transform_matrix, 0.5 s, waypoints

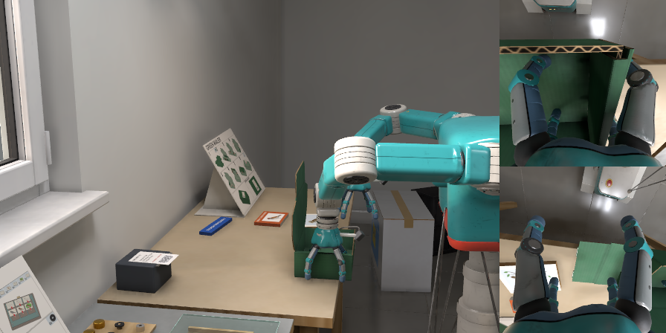R 376 -231 831, -1 8 -100, 54 84 6, 126, tips 0 -72 124, 72 0 123, 0 73 123, -72 0 123. L 437 137 766, 0 4 -100, -72 69 3, 114, tips 0 64 123, 64 0 123, 0 -64 123, -64 0 123. Base. Camera 280 1746 1410, 22 -95 -21, -98 -22 -1
right matrix: -0.844 0.537 -0.006 0.376 0.535 0.841 0.077 -0.231 0.046 0.062 -0.997 0.831; gripper: 0.126; thumb: 0.000 -0.072 0.124; index: 0.072 0.000 0.123; middle: 0.000 0.073 0.123; ring: -0.072 0.000 0.123
left matrix: -0.693 -0.721 0.000 0.437 -0.720 0.692 0.043 0.137 -0.031 0.030 -0.999 0.766; gripper: 0.114; thumb: 0.000 0.064 0.123; index: 0.064 0.000 0.123; middle: 0.000 -0.064 0.123; ring: -0.064 0.000 0.123
base: 0.000 0.000 0.000

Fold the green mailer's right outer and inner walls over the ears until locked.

right matrix: -0.664 0.747 -0.022 0.337 0.708 0.639 0.302 -0.289 0.240 0.185 -0.953 0.771; index: 0.072 0.000 0.124; middle: 0.000 0.072 0.123
left matrix: -0.692 -0.722 -0.010 0.436 -0.721 0.690 0.059 0.138 -0.036 0.048 -0.998 0.762; thumb: 0.000 0.063 0.123; index: 0.062 0.000 0.124; middle: 0.000 -0.063 0.124; ring: -0.064 0.000 0.124
